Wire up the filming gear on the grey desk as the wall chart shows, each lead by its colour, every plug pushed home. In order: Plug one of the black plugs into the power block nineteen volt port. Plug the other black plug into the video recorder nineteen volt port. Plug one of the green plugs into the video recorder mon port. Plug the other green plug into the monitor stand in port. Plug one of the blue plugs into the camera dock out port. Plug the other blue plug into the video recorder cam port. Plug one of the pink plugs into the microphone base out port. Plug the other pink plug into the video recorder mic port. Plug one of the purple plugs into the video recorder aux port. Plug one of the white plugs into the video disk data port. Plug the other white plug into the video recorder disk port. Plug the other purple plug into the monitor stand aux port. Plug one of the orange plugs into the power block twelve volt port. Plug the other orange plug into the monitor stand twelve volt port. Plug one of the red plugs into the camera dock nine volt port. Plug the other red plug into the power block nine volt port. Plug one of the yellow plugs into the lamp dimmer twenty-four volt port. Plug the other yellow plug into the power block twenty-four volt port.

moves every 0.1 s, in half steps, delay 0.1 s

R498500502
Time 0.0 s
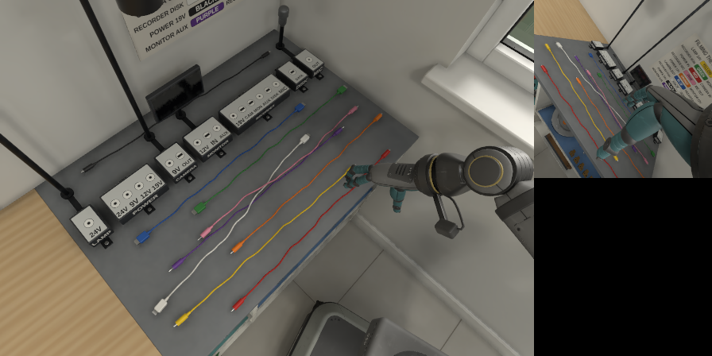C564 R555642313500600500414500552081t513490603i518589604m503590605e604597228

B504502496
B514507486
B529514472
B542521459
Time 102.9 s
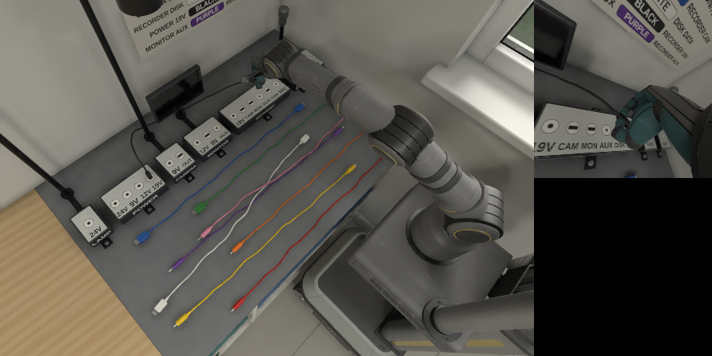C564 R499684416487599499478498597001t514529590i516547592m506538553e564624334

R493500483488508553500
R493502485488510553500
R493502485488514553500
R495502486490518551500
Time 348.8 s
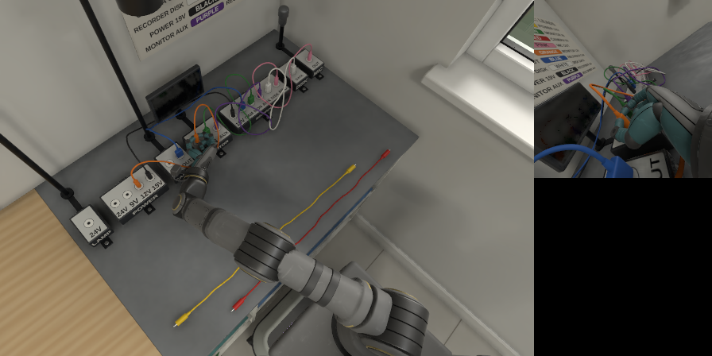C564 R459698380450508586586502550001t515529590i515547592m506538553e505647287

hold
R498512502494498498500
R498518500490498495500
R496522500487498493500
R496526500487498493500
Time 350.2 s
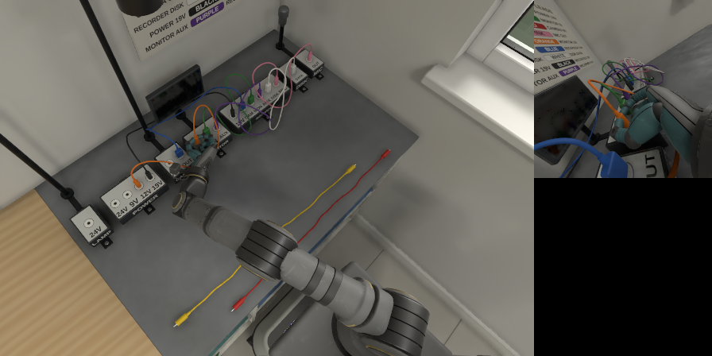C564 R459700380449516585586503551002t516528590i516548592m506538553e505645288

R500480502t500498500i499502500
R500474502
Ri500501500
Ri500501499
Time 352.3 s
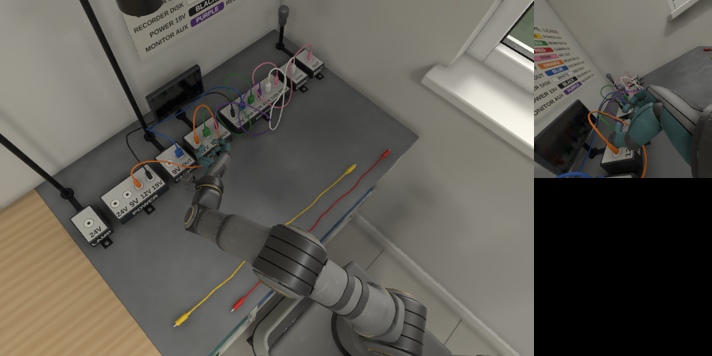C564 R471683365448518583585500553012t515522590i514557591m506537562e513622278

R635472495495474459500
R628490506495472458500
R617500513493470455500
R605504514493470455500
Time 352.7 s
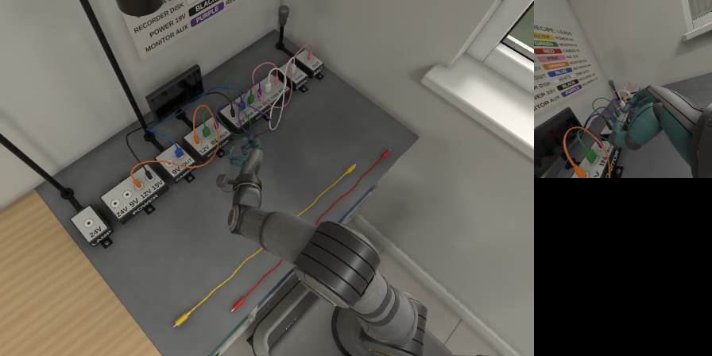C564 R490678363442531575575485564012t515522590i514557591m506537562e526608274

R595504514493470455500
R587504513493470455500
R581504512493470455500
R577504512493470455500
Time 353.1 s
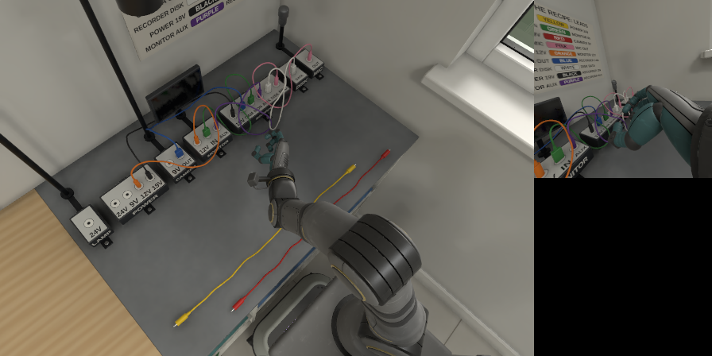C564 R505679364440547565559472576012t515522590i514557591m506537562e536602275

R573502512493470457500
R569502513495468458500
R567500513495468458500
R565502513493468455500
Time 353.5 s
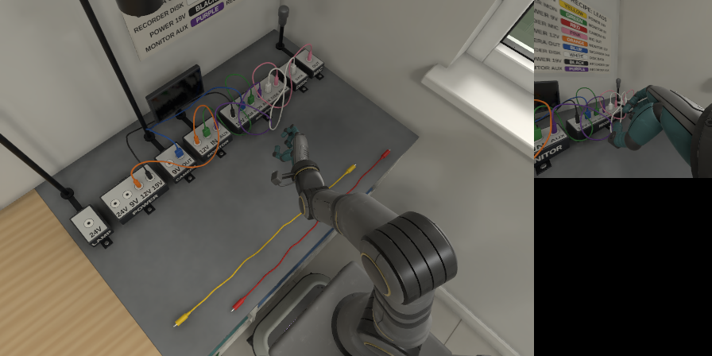C564 R516680366443562554539463584012t515522590i514557591m506537562e545599274

R565502511493468455500
R563502511493468455500
R563502511493468457500
R563502513493468457500
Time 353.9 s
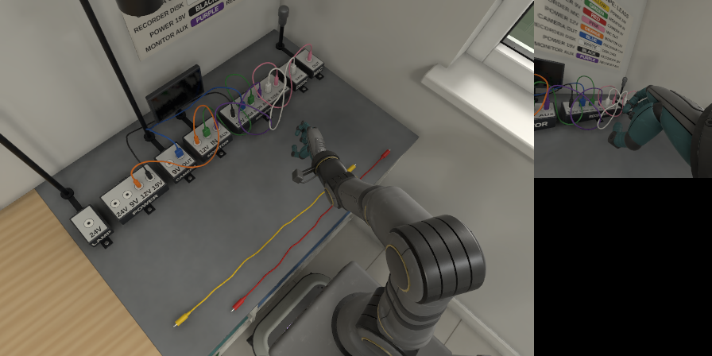C564 R526681367451576542515460590012t515522590i514557591m506537562e552597274

R565502513493468457500
R567502513493468457500
R567502513493466457500
R569504513493466457500
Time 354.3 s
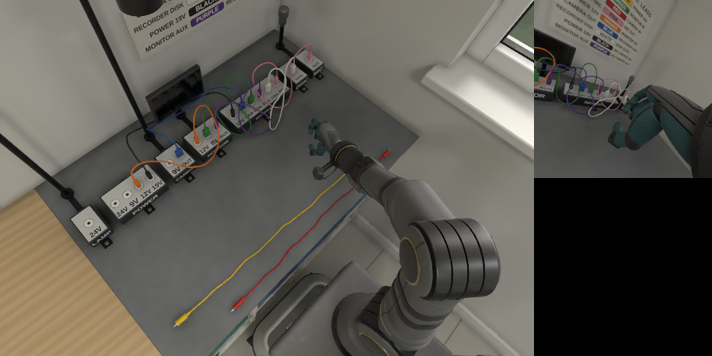C564 R536681368463587532491462592012t515522590i514557591m506537562e556597274

R571506512493466457500
R575506512493466457500
R579506512493466457500
R583506513495466458500
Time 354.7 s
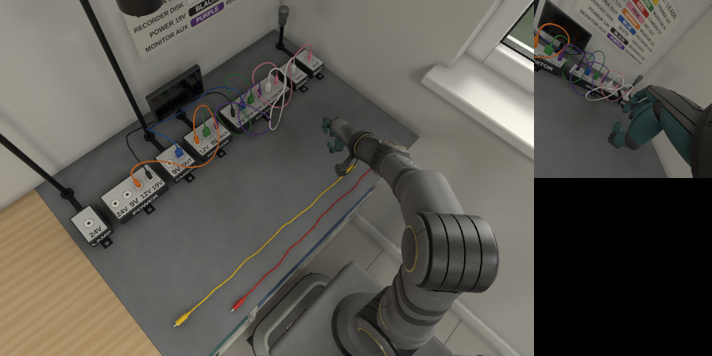C564 R547682370478594524468469590012t515522590i514557591m506537562e557597276

R591508513495466458500
R601510516495466458500
R615510517495466458500
R629512518495466459500
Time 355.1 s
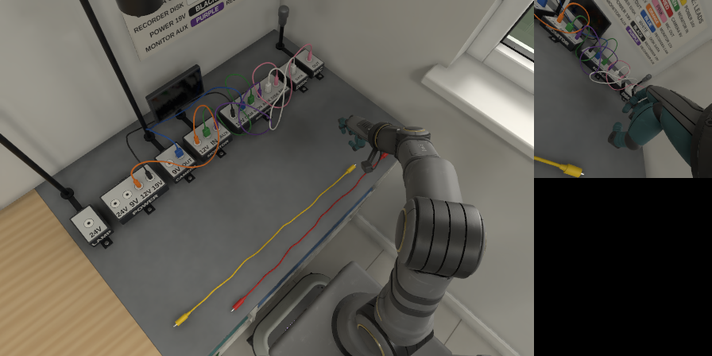C564 R561684371495598519447481582012t515522590i514557591m506537562e556599281

R639514519495468463500
R643524519496472470500
R639536519496476474500
R613554515498484480500
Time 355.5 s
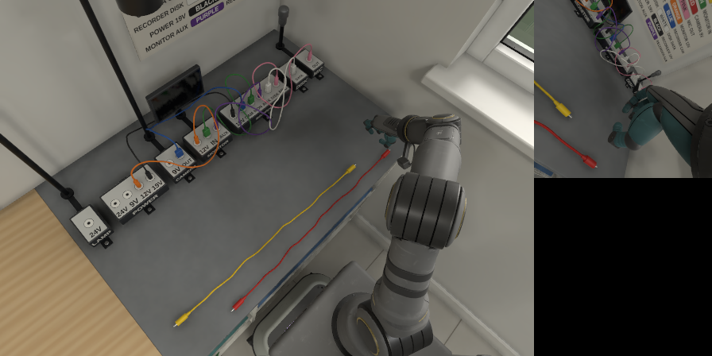C564 R582686374510598517431494573012t515522590i514557591m506537562e556604291

R583568511499490486500
R548568506
R524558504
R508538501
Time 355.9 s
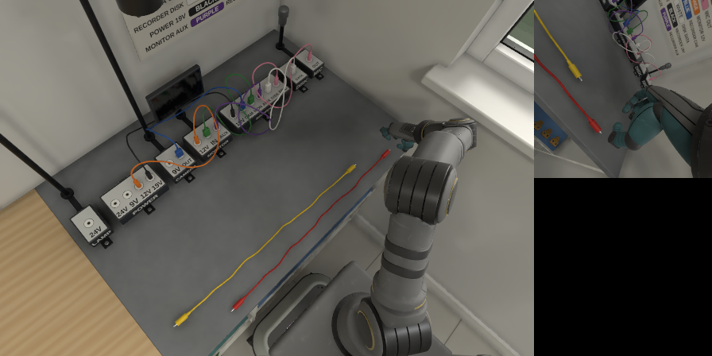C564 R596695375516597517427500568012t515522590i514557591m506537562e560611302

hold
hold
hold
hold
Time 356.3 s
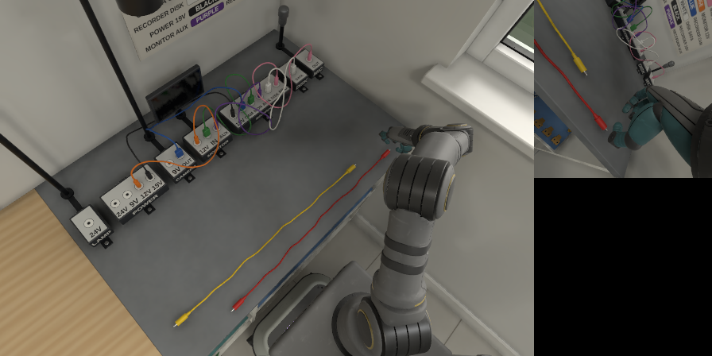C564 R596699375517597517427500568012t515522590i514557591m506537562e561613304

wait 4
R498500500
R498500500500498500500
hold
hold
R500500502500500500500
hold
hold
R498516502500502500500
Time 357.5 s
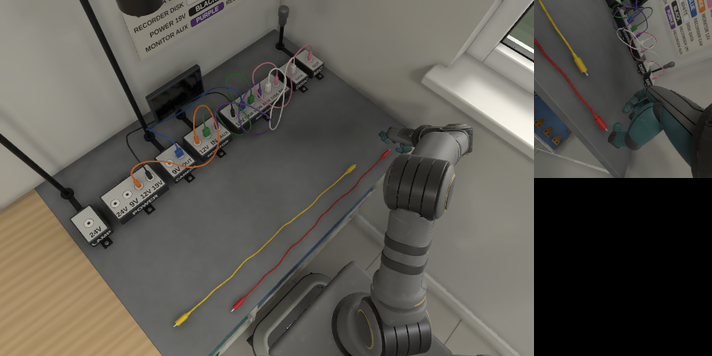C564 R596699375516597518427500568012t515522590i514557591m506537562e561613305

R498534504500504500500
R498554504500506500500
R498564506502508498500
R498562504
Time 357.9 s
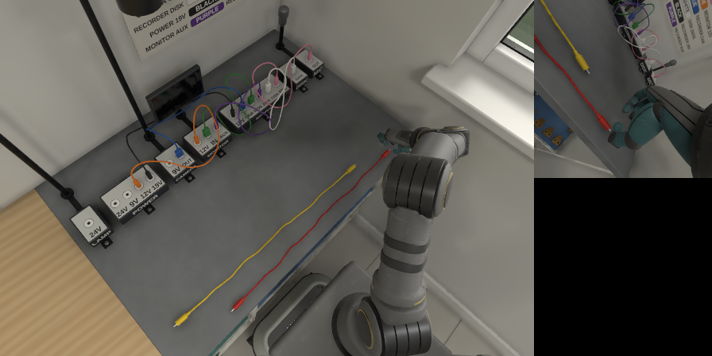C564 R596703376517597517428500569012t515522590i514557591m506537562e561615306

R498556504
R498542502500502500500
R500530500
R498518500
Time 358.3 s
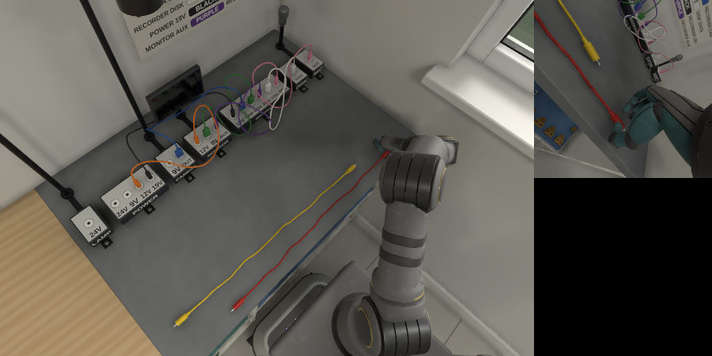C564 R596712376518597518430500571012t515522590i514557591m506537562e562619309

hold
hold
hold
R500500500
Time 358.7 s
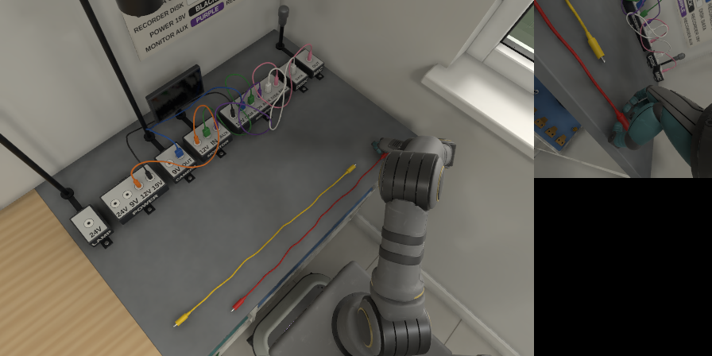C564 R596714376518597517430500571012t515522590i514557591m506537562e562620310

hold
Rt500503500i500497500
Rt500505500i500495500
hold
Ri501495500
Ri501495500
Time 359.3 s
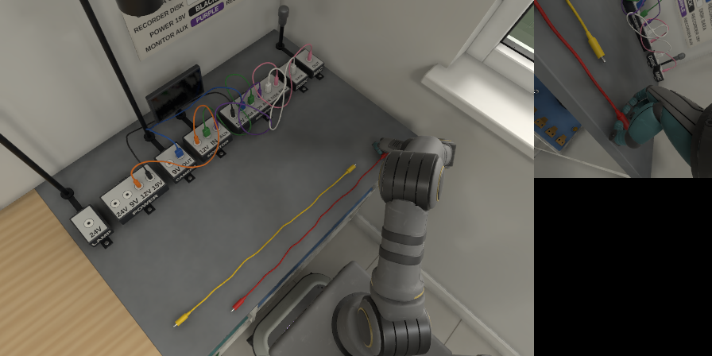C564 R596714376518597517430500571007t515526591i515553592m506537562e562620310

Rt500501500i501495500
Rt500502500i500497500
Rt500499499i500499499
Rt500502498i500498498m500500498
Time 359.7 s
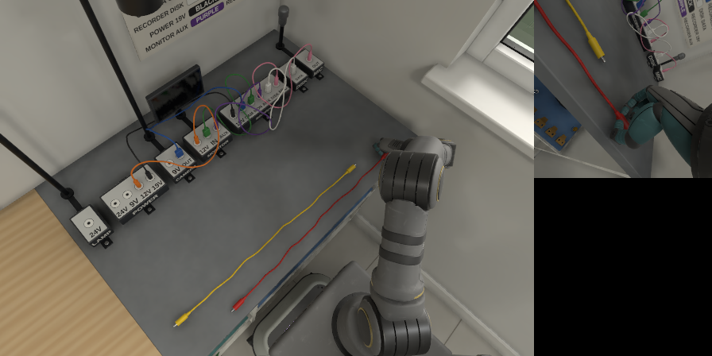C564 R596714376518597517430500571003t514527591i516549592m506537562e562620310

Rm500500497
Rt501504499i501496499
R500494500m500500497
R500486500
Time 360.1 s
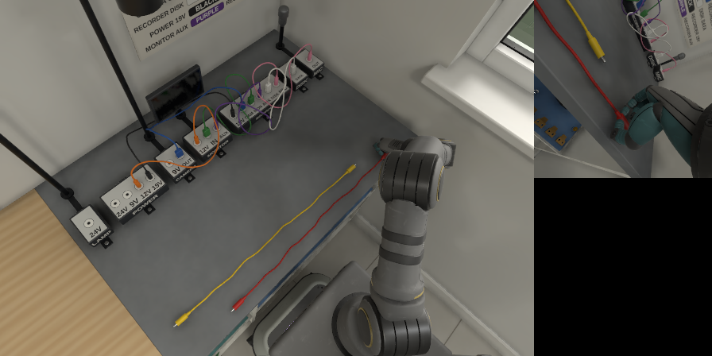C564 R596714376518597517430500571003t514527590i515548591m506537560e562620310

R500472500t500504499m500500497
R498458500i500496498
R498432502m500500497
R498412500e485464467
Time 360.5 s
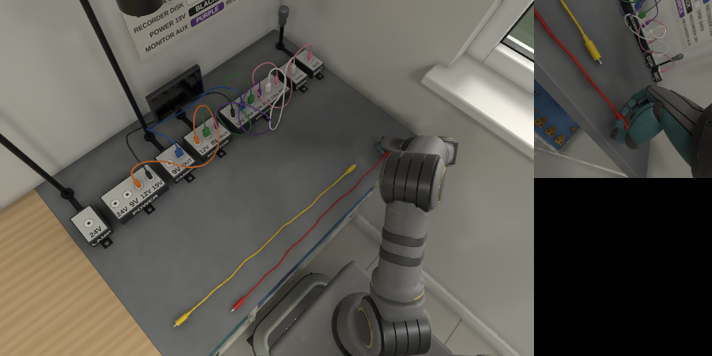C564 R596711376518597517430500571003t515527590i516548592m506537557e562618309

R500406500
R498414500
R500436500
R500458502
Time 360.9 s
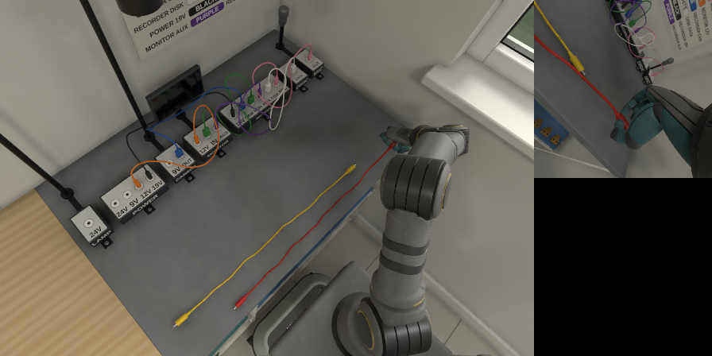C564 R596698376518597518430500571003t514527590i515548592m506537555e560613304

R500476502
hold
hold
hold
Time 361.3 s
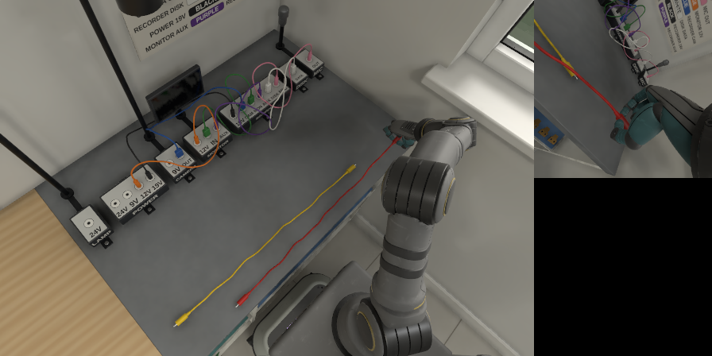C564 R596693376518597517430500571003t514527590i515548592m506537555e559611302

hold
R486488497t501507497i501494497
R470474494502500502500t502514493i503487493m500500501
R447458490507502511500t503521487i504481486
R427446486513502519500t503523485i505479483m500500499
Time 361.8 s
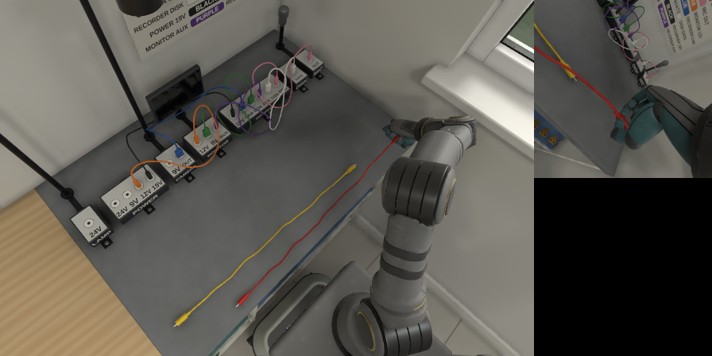C564 R594692376517597517430500571002t515528590i515548592m506537555e559610301

R407444483520504532500
R395448480523504540500i505479483
R391460477524504546500m500501499
R395472478524504548500
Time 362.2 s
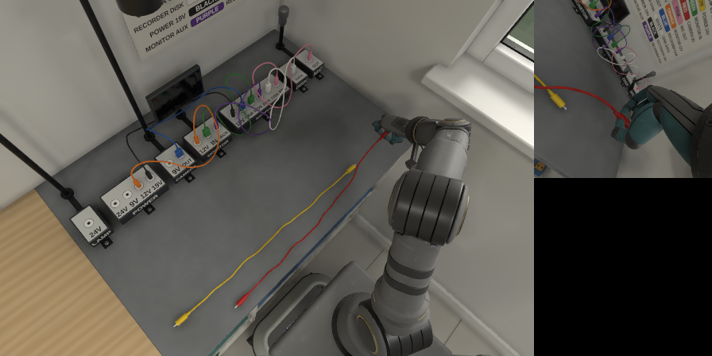C564 R582684374506596526432485572000t514529590i516547592m506537554e558604291

R401482480524504550500
R407490483522504550500
R415496483522504552500
R421500484520504552500
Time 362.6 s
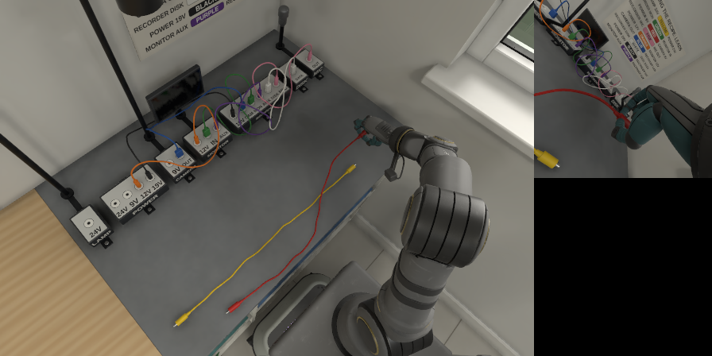C564 R566680372483591538441460570001t514529590i515547592m506538553e559600285

R427502486518504554500
R431504487514504553500
R431504489512504555500
R433504489510504555500
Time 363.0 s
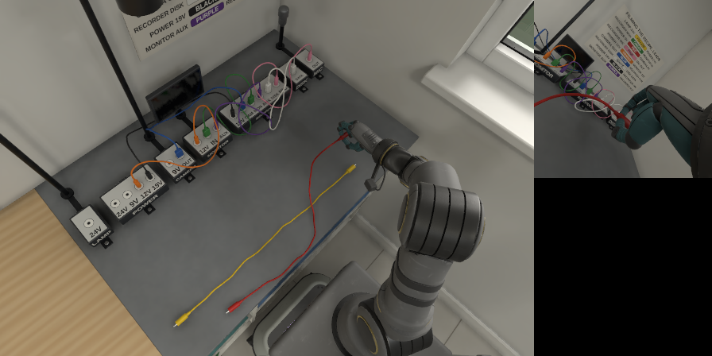C564 R553680370461579547456439566001t514529590i515547592m506538553e558601287

R433504489508502555500
R433504487506502555500
R433504489504502556500
R433504489502504556500
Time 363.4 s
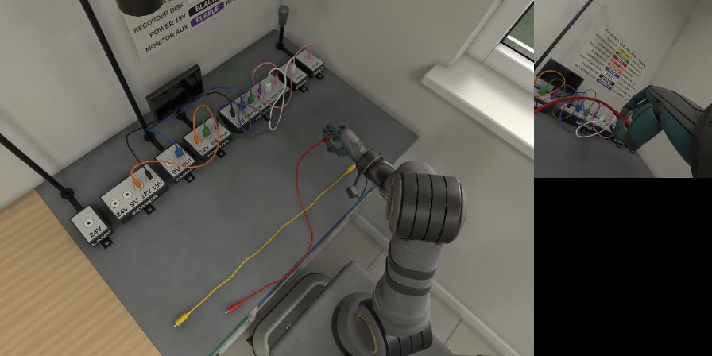C564 R542680368441563551476426563001t514530590i515547592m506538553e556605293

R433504489498506556500
R431504489494506556500
R429504488490506553500t504522486i505478482m500500499
R427504486488508553500
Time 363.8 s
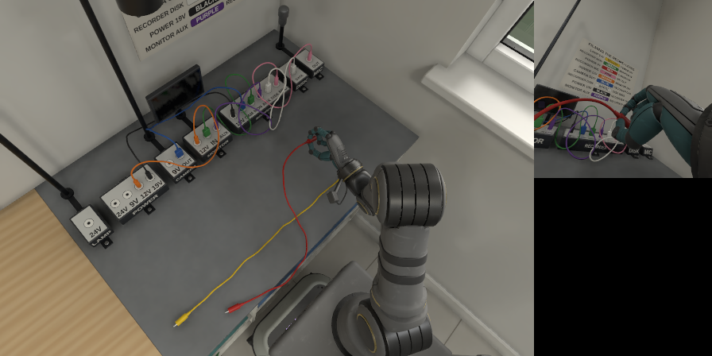C564 R532679367427543553500422563001t514530590i515547592m506538553e554609299

R427504486486510553500
R425504486482512551500
R423504486478514548500
R419502486476516546500
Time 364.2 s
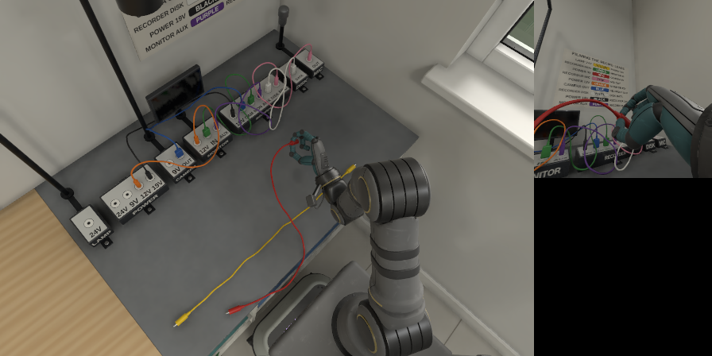C564 R521680365420525554524430568000t514530590i516547592m506538552e550613303

R417502485474518544500
R415502485473520542500
R411500485469524540500
R407500483467526538500
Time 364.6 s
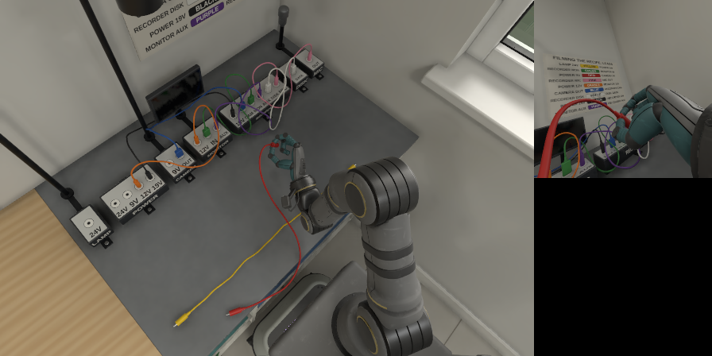C564 R508679363420513559545447572000t514530590i516547592m506538552e546614303

R401498482467530534500
R395498480467532532500
R387498479466534527500
R377498476464534525500
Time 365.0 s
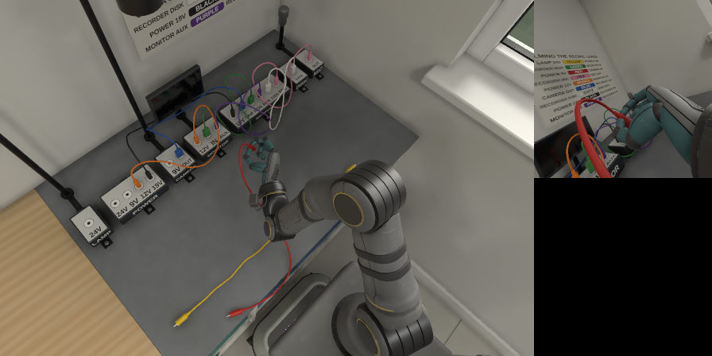C564 R494679361428508568563469571000t514530590i516547592m506538552e541614300

R366498473464536521500
R354498472466536519500
R346500472471534516500
R344506474475530512500
